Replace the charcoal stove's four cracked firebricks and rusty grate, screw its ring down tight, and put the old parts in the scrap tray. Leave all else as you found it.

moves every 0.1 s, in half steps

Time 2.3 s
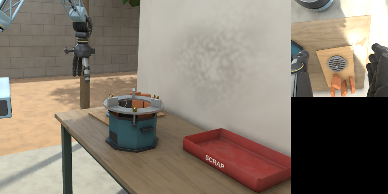C515 R418578647500600500458500591152t500408676i530590678m500590678r470590678e392437560

hold
R500492500
R500478500
R500470500
R500470500
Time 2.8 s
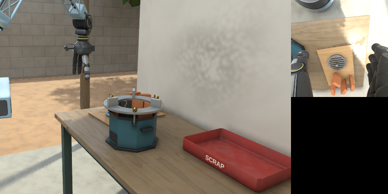C515 R418573647500600500458500591152t500408676i530590678m500590678r470590678e390436558

R500482500
hold
hold
hold
R500498500 B502500497
B506500488
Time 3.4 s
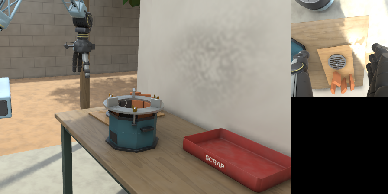C515 R418572647500600500458500591152t500408676i530590678m500590678r470590678e390435558

B513500476
R504502497 B520499463
R504502497 B526499452
R504500497 B530498444
R501498498 B534498437
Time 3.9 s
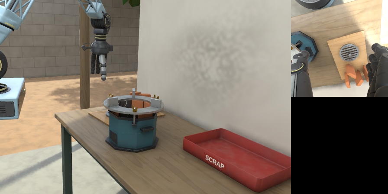C515 R448572637500600500472500596152t500408676i530590678m500590678r470590678e407435553

R504500497 B537498431
B540497428
B541497425
B540497426
B538497430
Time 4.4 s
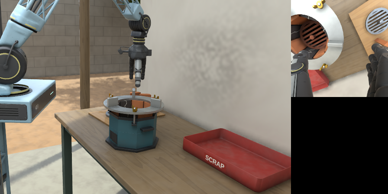C515 R499572608500600500498500600152t500408676i530590678m500590678r470590678e437435537

B536498434
B532498442
B527498449
R497498501 B522499459
B516499472
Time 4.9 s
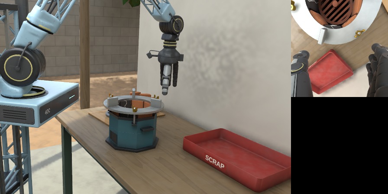C515 R531572577500600500518500598152t500408676i530590678m500590678r470590678e456435521

B509499483
R495498504
hold
R499500502
hold
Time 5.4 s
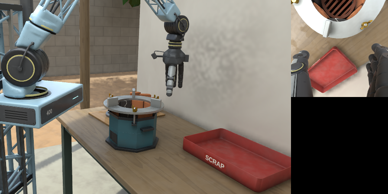C515 R534572573500600500521500598152t500408676i530590678m500590678r470590678e458435518

hold
hold
R480500487500508500500 B500500500
R456500472500516500500t500501500i500499500m500499500r500499500
R428498456503524499500t500505500i500495500m500495500r500495500
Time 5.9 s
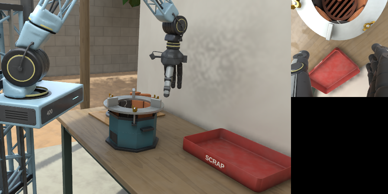C515 R531572570500600500527500596152t500408676i530590678m500590678r470590678e455433518

R410498444503532499500t500508500i500492500m500492500r500492500
R398500436503538499500t500510500i500490500m500490500r500490500
R395500434502538501500t500510499i500490499m500490499r500490499
R396500437502536501500t500509499i500490499m500490499r500490499
R404500441500534500500t500507500i500490500m500490500r500490500
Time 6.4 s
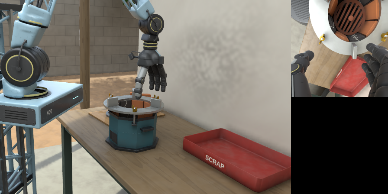C515 R505572555502600503556497583130t500422676i530575678m500575678r470575678e430423513

R425500454500526500500t500506500i500489500m500489500r500489500
R451500469500518500500t500506500i500489500m500489500r500489500
R476500485t500507500i500488500m500488500r500488500
Rt500508499i500489500m500489500r500489500
R500500500501500503500t500509499i500489500m500489500r500489500
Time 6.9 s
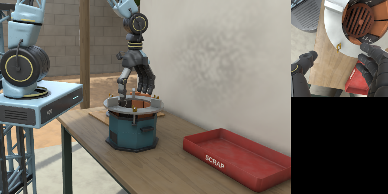C515 R493572547503600503567496574104t500431676i530558678m500558678r470558678e418420512

Rt500509500i500489500m500489500r500489500
Rt500510500i500488500m500488500r500488500
Rt500510500i500488500m500488500r500488500
Rt500511500i500488500m500488500r500488500
Rt500510500i500488500m500488500r500488500
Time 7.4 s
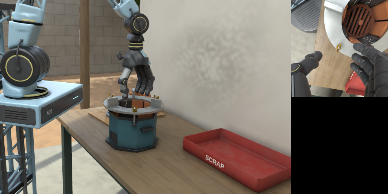C515 R493572547502600503567496574074t500444676i530541678m500541678r470541678e418420512

Rt500510500i500488500m500488500r500488500
Rt500511500i500488500m500488500r500488500
Rt500512500i500495500m500495500r500495500
Rt500512500i500495500m500495500r500495500
Rt500512500
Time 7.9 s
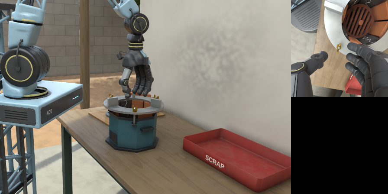C515 R493572547502600503567496574045t500459676i530528678m500528678r470528678e418420512

Rt500512500
Rt500503499i500498500m500498500r500498500
Rt500510497i500494499m500494499r500494499
Rt500502500i500500501m500500501r500500501
Rt500503500i500499500m500499500r500499500
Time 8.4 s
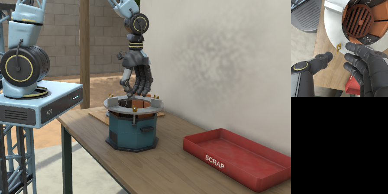C515 R493572547502600503567496574028t500471675i530523678m500523678r470523678e418420512

Rt500509498i500497499m500497499r500497499
Rt500501501i500502500m500502500r500502500
hold
hold
hold
